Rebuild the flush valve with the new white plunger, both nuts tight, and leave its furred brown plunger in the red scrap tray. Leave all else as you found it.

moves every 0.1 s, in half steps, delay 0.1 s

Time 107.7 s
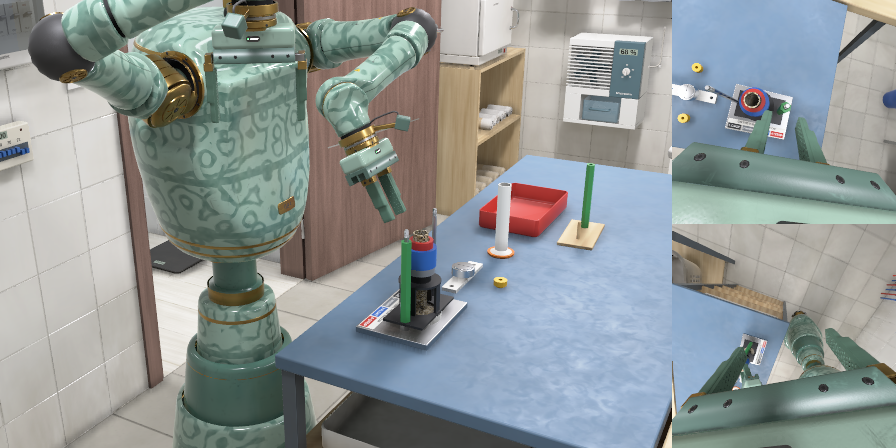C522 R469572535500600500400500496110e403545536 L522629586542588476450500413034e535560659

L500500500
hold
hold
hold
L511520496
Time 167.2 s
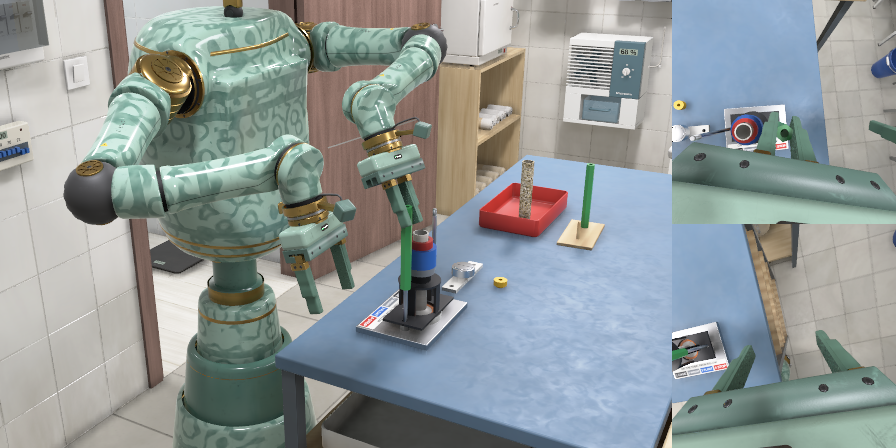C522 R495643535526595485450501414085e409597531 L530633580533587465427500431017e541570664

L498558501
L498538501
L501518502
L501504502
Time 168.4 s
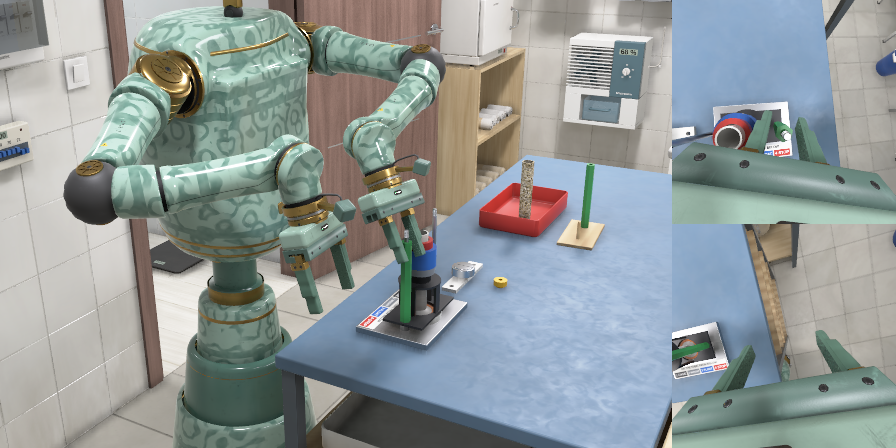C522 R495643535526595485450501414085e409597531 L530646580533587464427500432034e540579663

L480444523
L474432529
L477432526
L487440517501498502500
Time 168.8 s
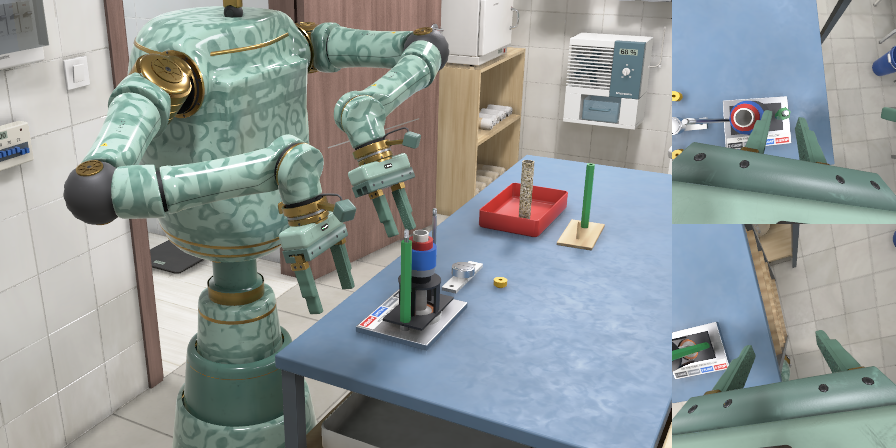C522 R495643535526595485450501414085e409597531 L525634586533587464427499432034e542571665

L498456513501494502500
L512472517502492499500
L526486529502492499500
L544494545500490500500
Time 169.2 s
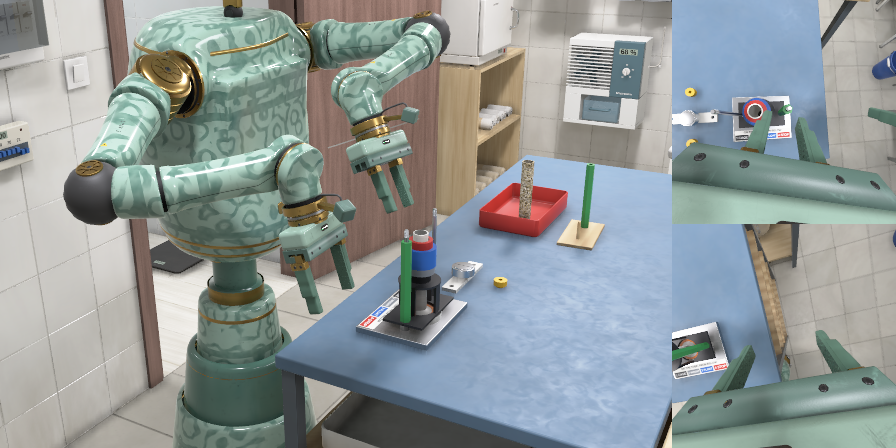C522 R495643535526595485450501414085e409597531 L526626589534588466430500429034e542563668

L559498561500488500500
L575500577500484500500
L584500586500482500500
L588500592502482499500
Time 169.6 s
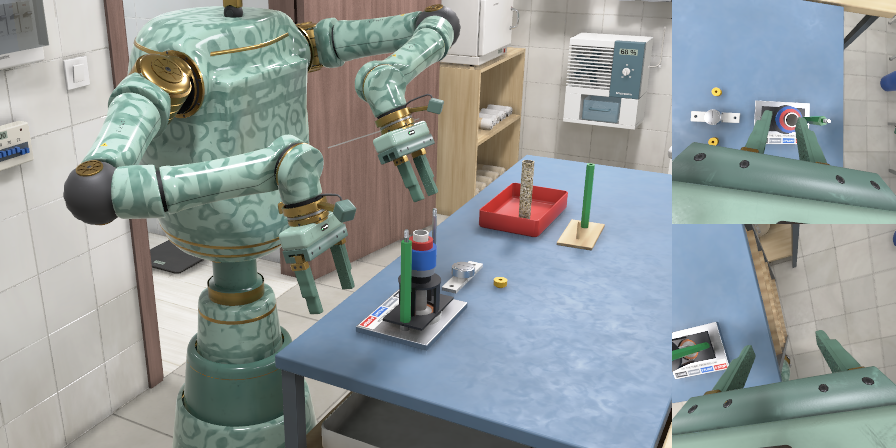C522 R495643535527595485450501414085e409597531 L540625603537587469438499422034e549562681

L591500593502482499500
L591500593500480500500
L591502593500480500500
L591504593502480499500
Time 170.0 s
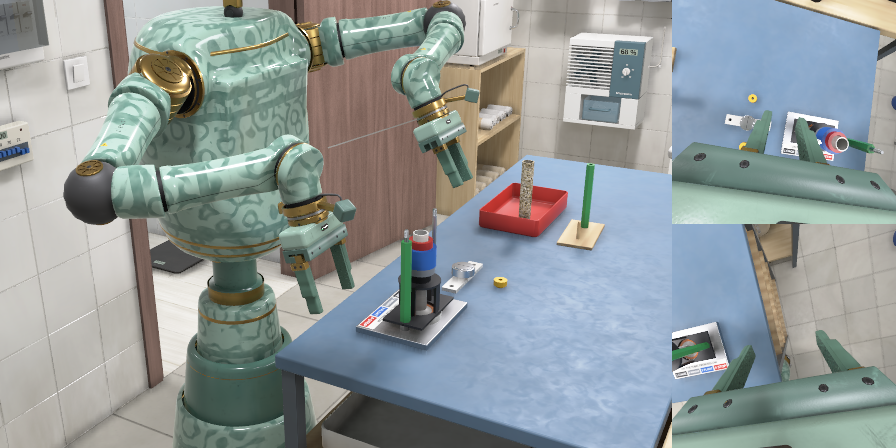C522 R495643535527595485450501414085e409597531 L559626623541587474449499414034e555562702

L589508593502480499500
L589510593502480499500
L589512593502482499500
L588516592500482500500
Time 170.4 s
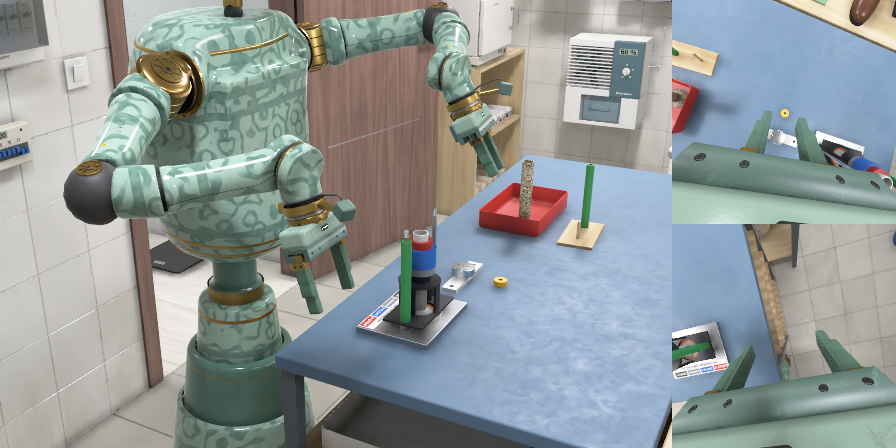C522 R495643535527595485450501414085e409597531 L578627643544588481462500408034e555566722

L588518592500480500500
L588516592502480499500
L588518592502480499500e486510542
L587518590499480498500
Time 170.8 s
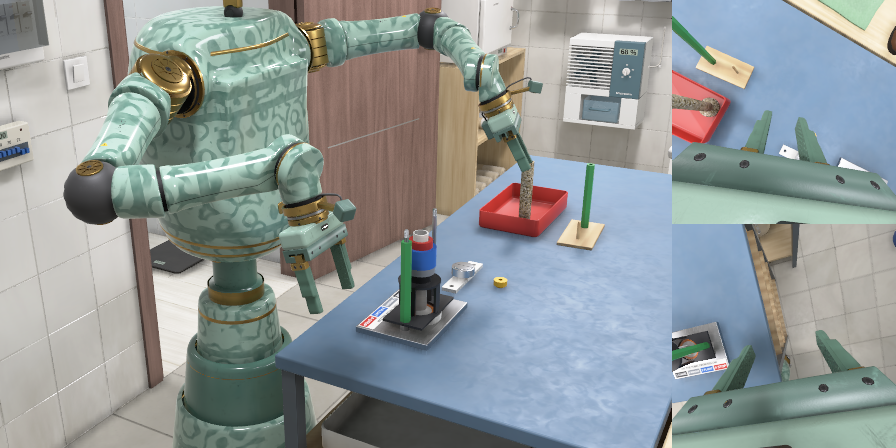C522 R495643535527595485450501414085e409597531 L598632663546588488476500403034e552570736

L586516592499480498500
L586516592500482500500
L588518592500482500500
L587518590501480497500
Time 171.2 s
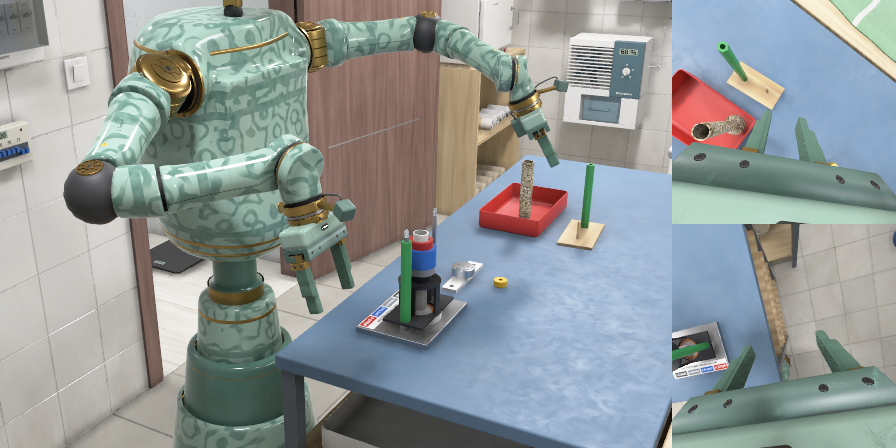C522 R495643535527595485450501414085e409597532 L617636683547588495490500401034e550573743

L584516586501482497500
L576514579500484500500e507506483
L563512566500486500500
L547506548501488497500
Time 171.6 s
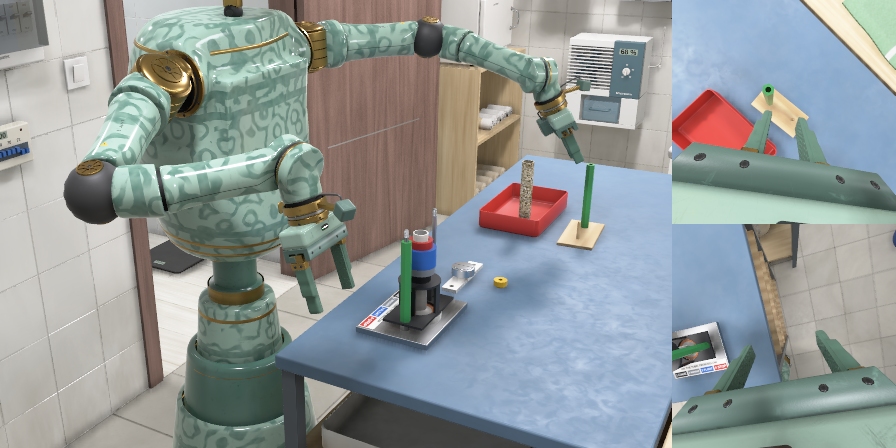C522 R495643535527595485450501414085e409597532 L634639702547588501503500400034e550576742

L527504527
L511500509499498498500
hold
hold
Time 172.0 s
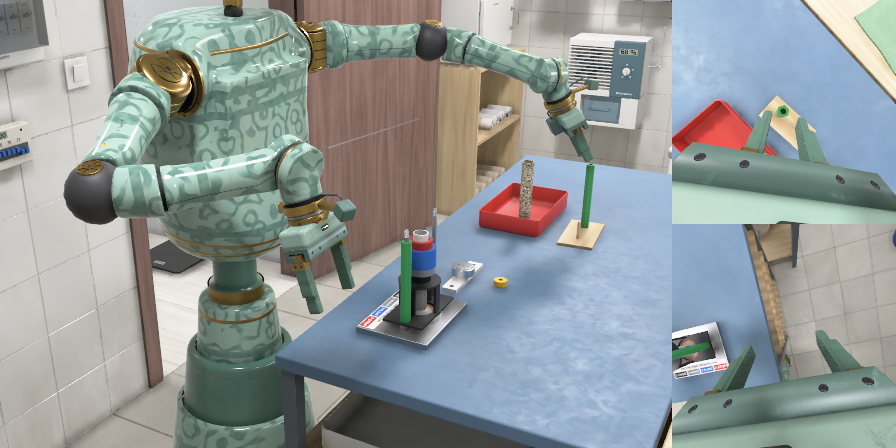C522 R495643535526595485450501414085e409597532 L640640707548588503507500400034e551577739

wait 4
L499500498
hold
hold
hold
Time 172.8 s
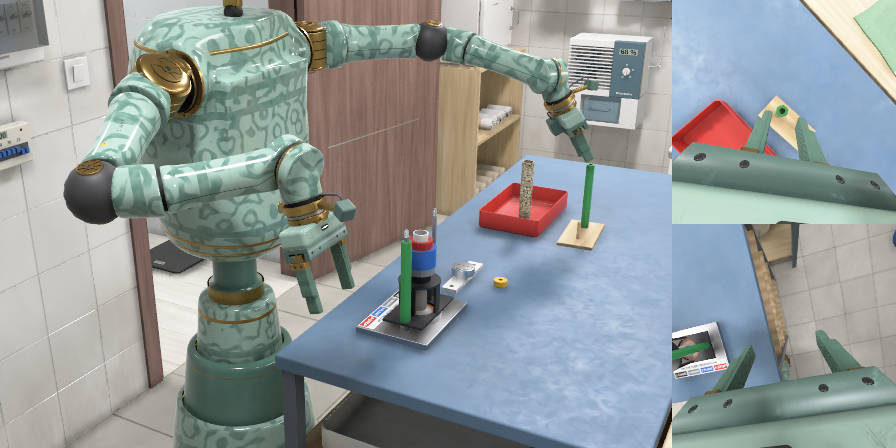C522 R495643535526595485450501414085e409597532 L640641707548588503507500400034e551577739

L507514502
L516530505
L523542505
L524546503
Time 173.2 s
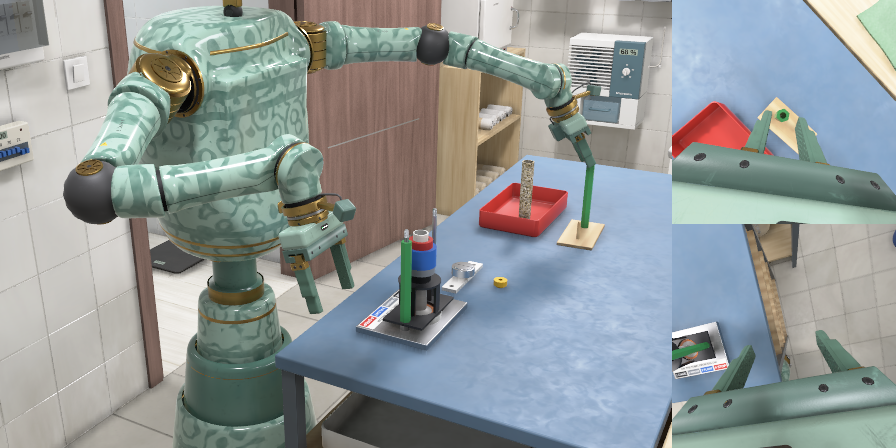C522 R495643535526595485450501414085e409597532 L642645708548588504507500400034e552579736

L521538502500500500500
L515526501
L506514500
hold
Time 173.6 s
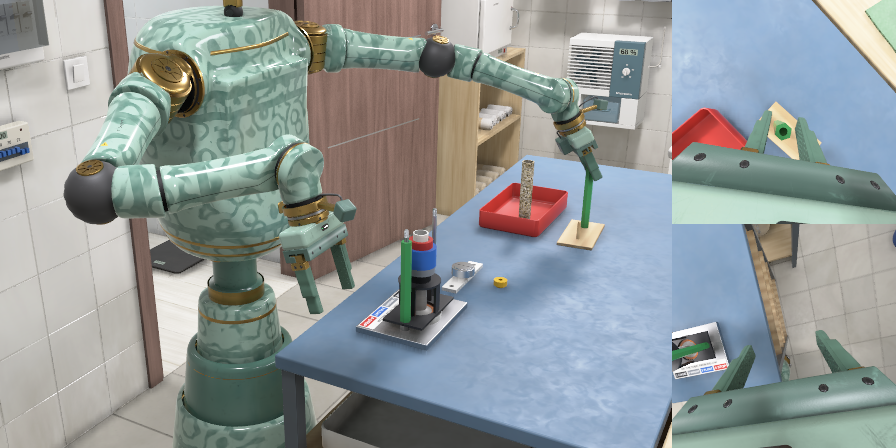C522 R495643535526595485450501414085e409597532 L646653708548588503507500400034e554585728

hold
hold
hold
L501498502500500500466
hold
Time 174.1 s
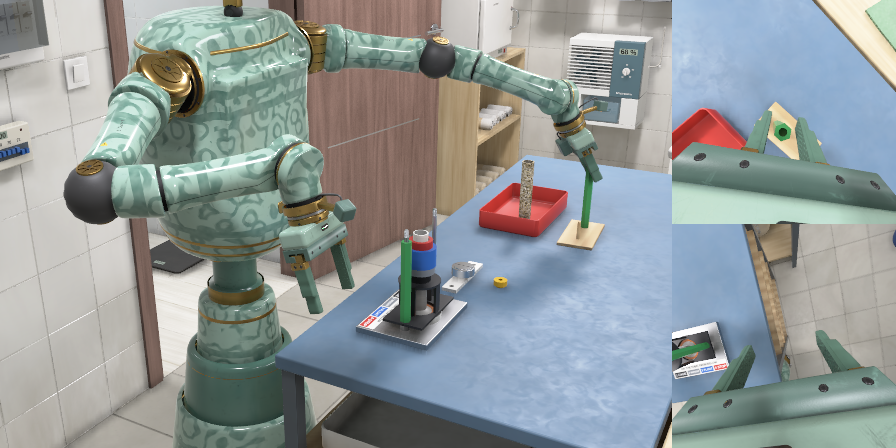C522 R495643535526595485450501414085e409597532 L646653708548588503507500400031e554585728

hold
hold
L498494501
L498474501
L500450500
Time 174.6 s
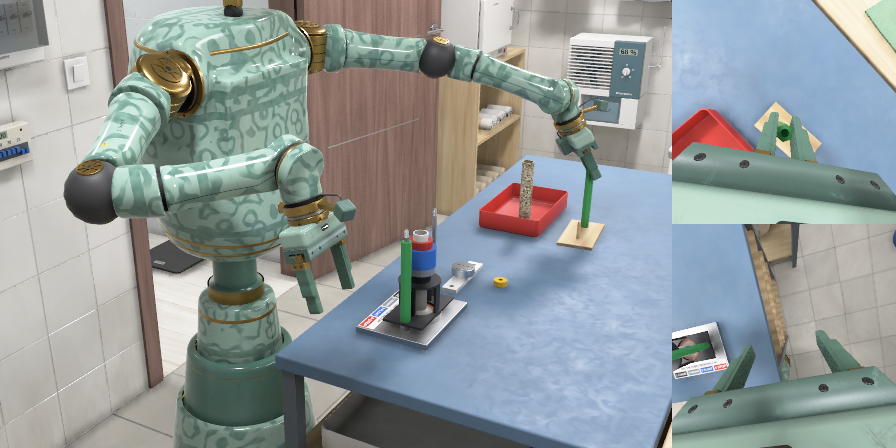C522 R495643535526595485450501414085e409597532 L646652708548588503507500400017e554585728

L497430499
L494424496
L486428488500502500500e497460522
L475436474500506500500e493458525
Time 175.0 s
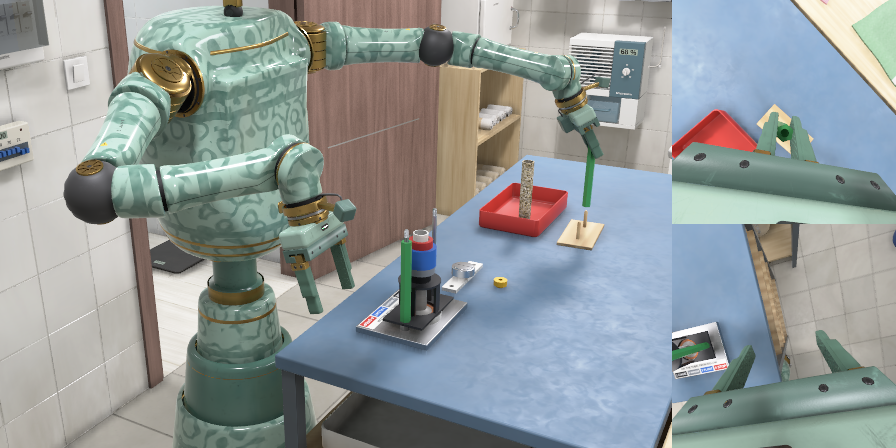C522 R495643535526595485450501414085e409597532 L646637707548588503507500400017e554579732

L463434462501508502500e490464526
L451428451501510502500e488464527
L442422443501512502500
L438418438499514503500
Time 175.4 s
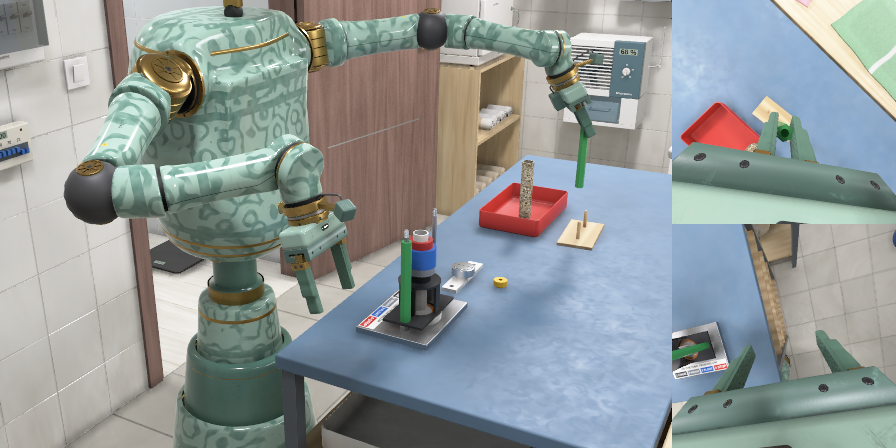C522 R495643535526595485450501414085e409597531 L637623698548588500500500400017e552571738

L438416436499514503500
L438416438501512502500
L441422441501512502500
L446432444501512502500
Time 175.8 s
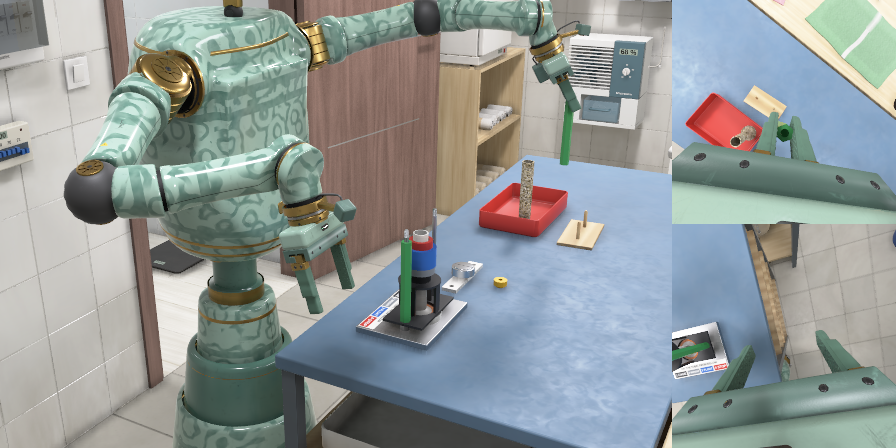C522 R495643535526595485450501414085e409597532 L624605685547588496491500400017e550563740

L447450446499510503500
L444466442499510503500
L438482436501512502500
L429496430501512502500e502478479
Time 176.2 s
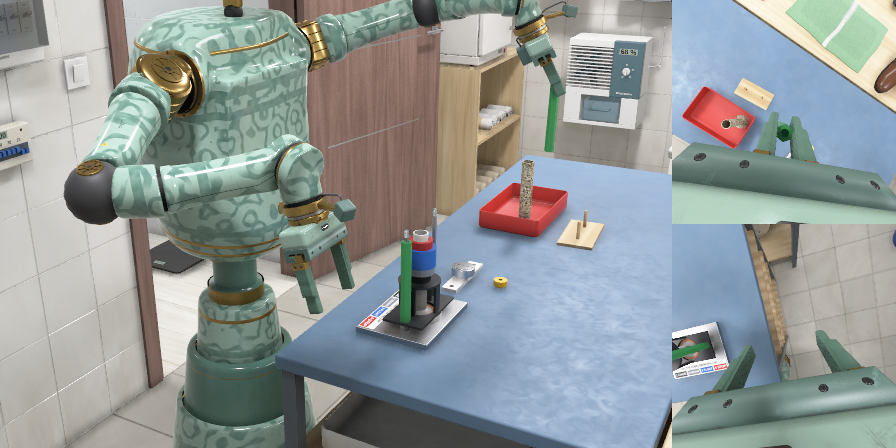C522 R495643535526595485450501414085e409597531 L612595673546589492483500402017e549558738

L423504422500512500500
L414506416500512500500
L411506413499514503500
L411506413499514503500
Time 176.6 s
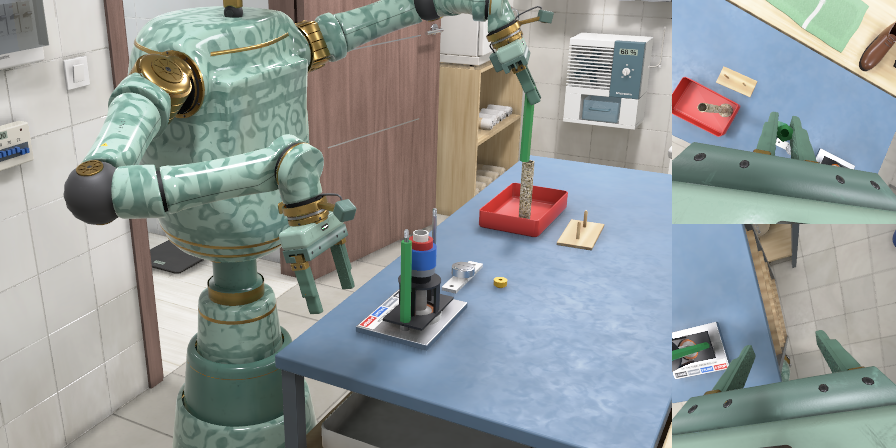C522 R495643535526595485450501414085e409597531 L594596655545589488474501404017e550553732

L413506412501514502500
L413506412501514502500
L411506413499514503500
L411506413499514503500
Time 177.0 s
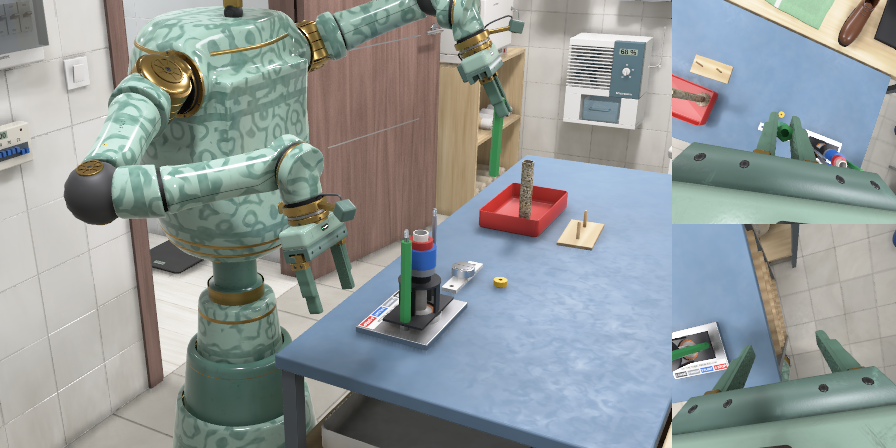C522 R495643535526595485450501414085e409597531 L576597636542589484464500407017e551549719

L412506415500514500500
L414506414500514500500
L420506421499512503500
L427506431499510503500
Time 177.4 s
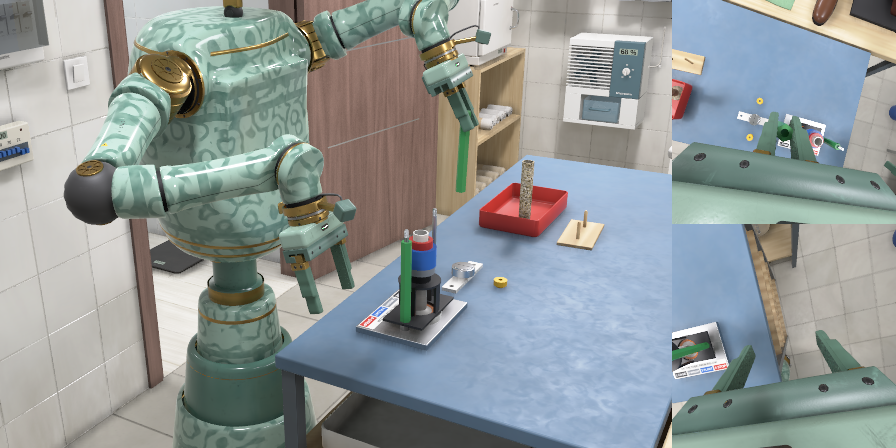C522 R495643535526595485450501414085e409597531 L557599617540589480455501411017e549545701

L444504449498510501500
L461502464500508500500
L482500483
L494498496
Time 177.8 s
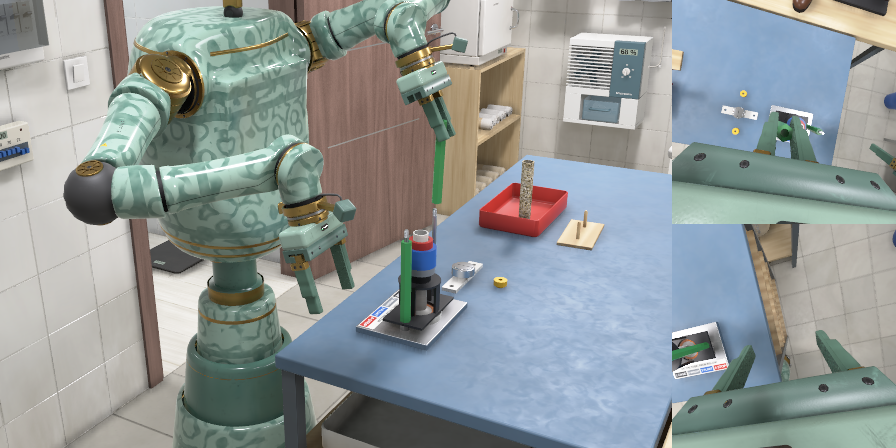C522 R495643535526595485450501414085e409597531 L546600607538590478450500414017e546543688

hold
hold
hold
hold
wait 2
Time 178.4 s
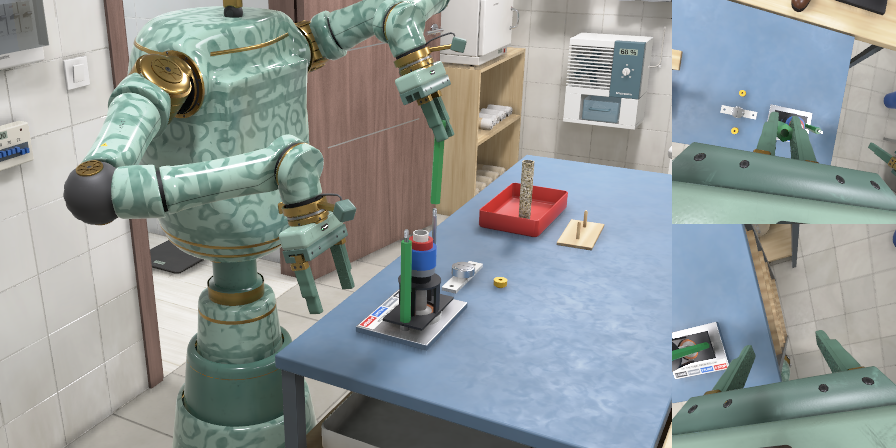C522 R495643535526595485450501414085e409597531 L546600607538590478450500414017e546543687

hold
L501500502
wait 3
L498500501
L498502501498500501500
L497506499
L498508501
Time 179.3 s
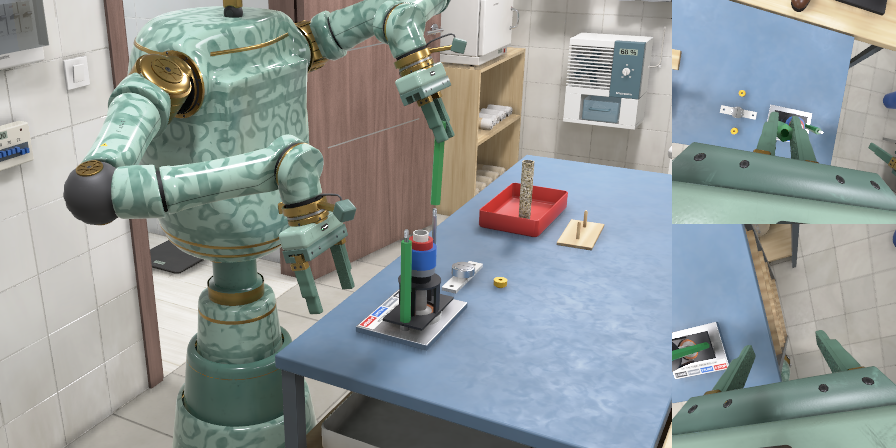C522 R495643535526595485450501414085e409597531 L546600607538590477450499414017e546543688

L500510500
L500510500
L500508500
L500508500
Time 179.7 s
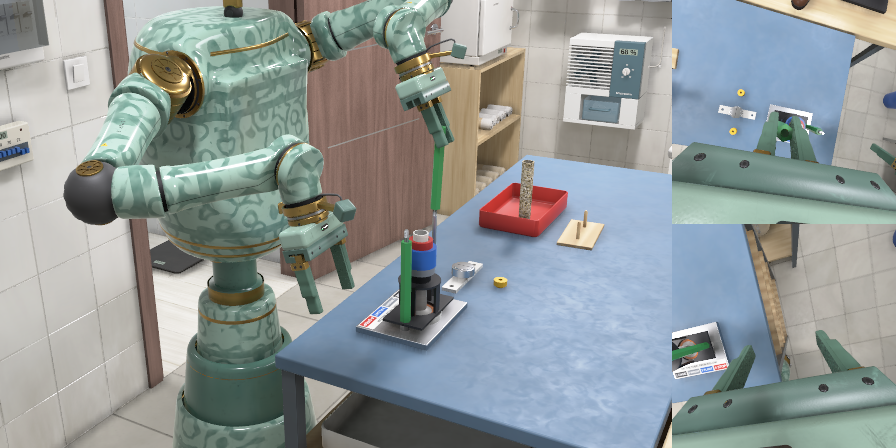C522 R495643535526595485450501414085e409597531 L546603607538590477450499414017e546545687

L500508500
L500508500499500498500
L501510502
L501510502
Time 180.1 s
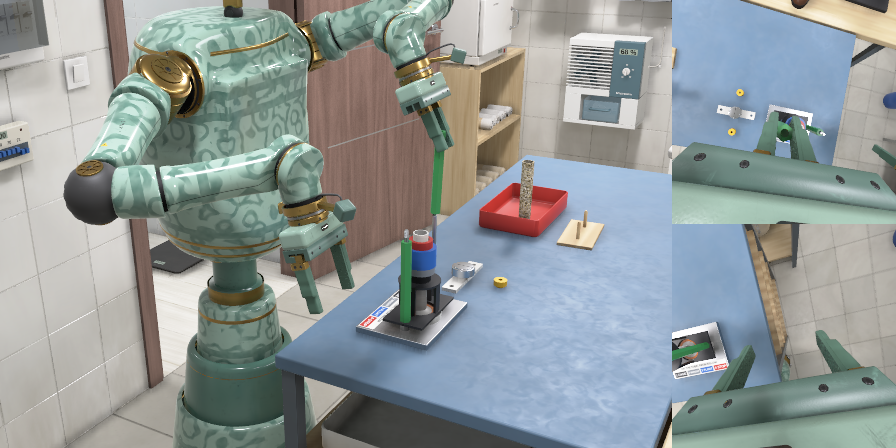C522 R495643535526595485450501414085e409597531 L546605607538590477450499414017e547546687

L503510501
L502510499
L502506499
hold
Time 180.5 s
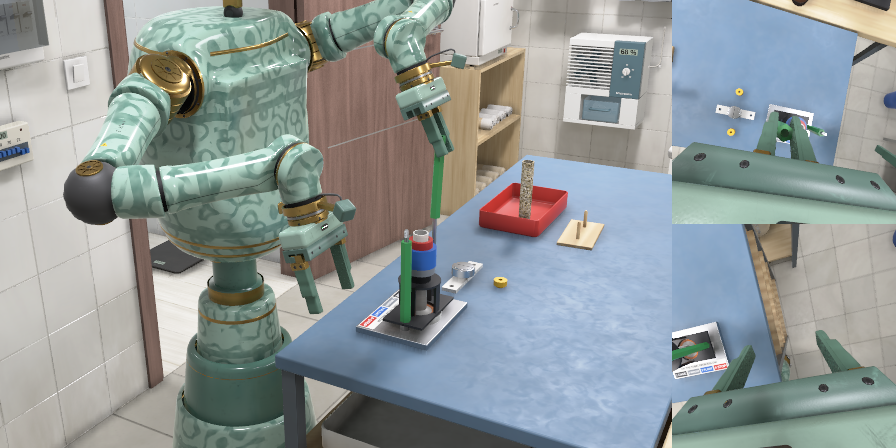C522 R495643535526595485450501414085e409597531 L546607607538590477450499414017e547547687

hold
L495512504496500495500
L492524507495500491500
L494536506
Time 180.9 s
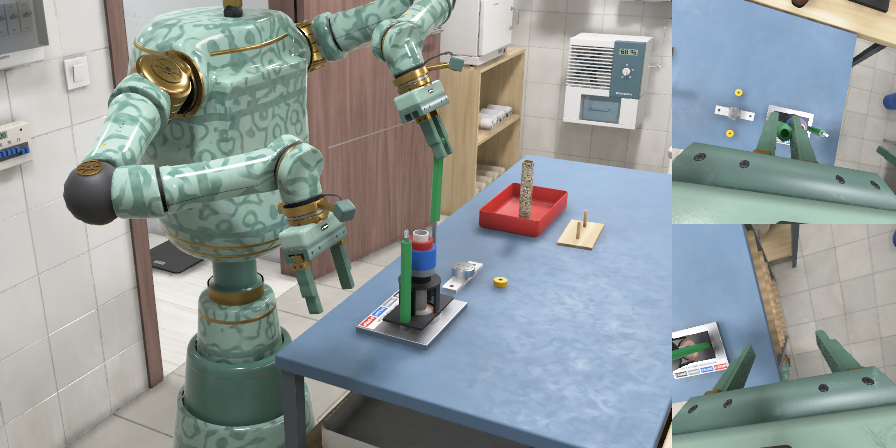C522 R495643535526595485450501414085e409597531 L546609607540588476450499414017e547547687

L497546503
L498566501500500500500
L500580500
L498586501
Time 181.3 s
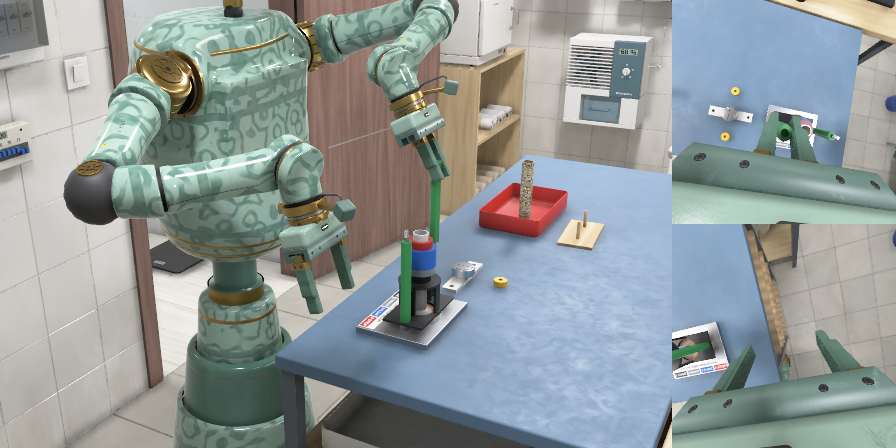C522 R495643535526595485450501414085e409597531 L545621607541588475450499414017e549553686

L499588503
L499584503
L499576503
L499558503
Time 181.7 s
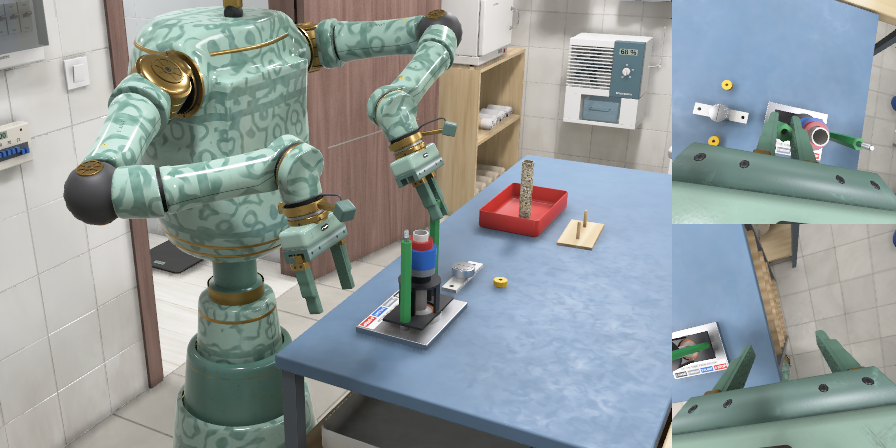C522 R495643535526595485450501414085e409597531 L545640607541588475449499414017e550565682

L499538503
L501518502
hold
hold
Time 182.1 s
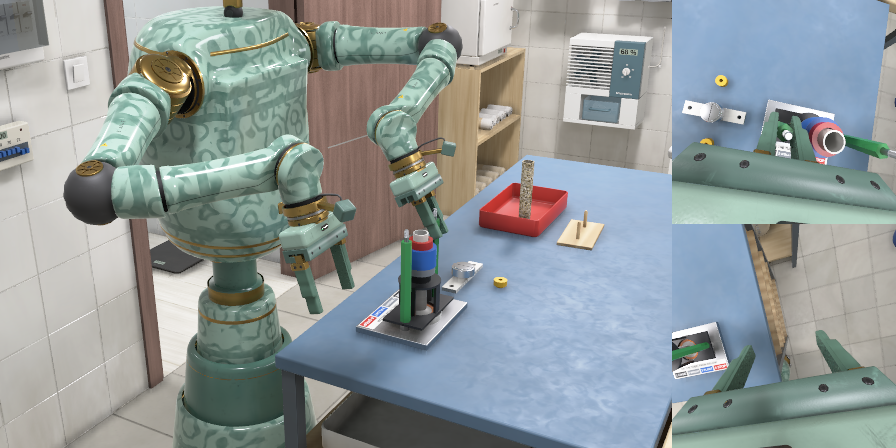C522 R495643535526595485450501414085e409597531 L545647607541588475449499414017e551571681

L499500503500500500517
hold
L500498500
hold
